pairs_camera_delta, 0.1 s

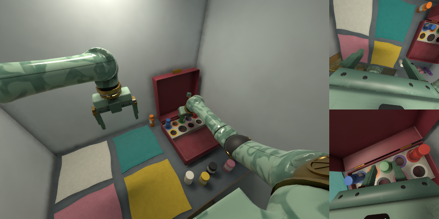R 125 31 848, -16 30 94, 96 -19 23, 44. L -165 41 471, 0 75 66, 90 -29 32, 110. Camera 697, 0 -75 -66

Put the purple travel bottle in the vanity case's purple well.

R: position x=+6 y=-8 z=-19 rotation rx=-0.1 ry=+0.0 rz=+0.0 | L: position x=+0 y=+0 z=+0
